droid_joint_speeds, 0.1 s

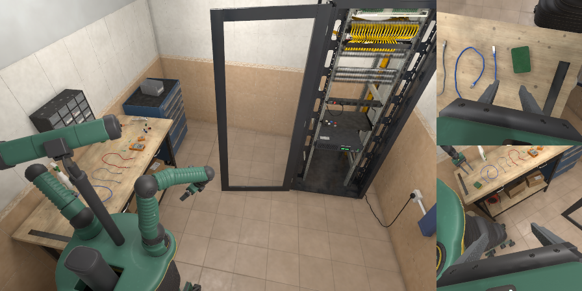R joints 33 2 -6 118 31 77 56, 355 -267 1341, 14 53 -84, 96 -29 -3, 110. L joints 71 44 9 113 8 19 17, 281 557 1048, 17 1 -99, -99 0 -17, 52. Torso joints 877. Base. Camera -425 -685 2442, 72 21 -67, 24 -97 -5

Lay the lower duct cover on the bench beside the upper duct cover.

[0.00, 0.00, 0.00, 0.00, 0.00, 0.00, 0.00, 0.00, -0.24, -0.25, 0.21, 0.51, 0.23, -0.41, 0.20, 0.52, 0.000, 0.000, 0.000, 0.00]
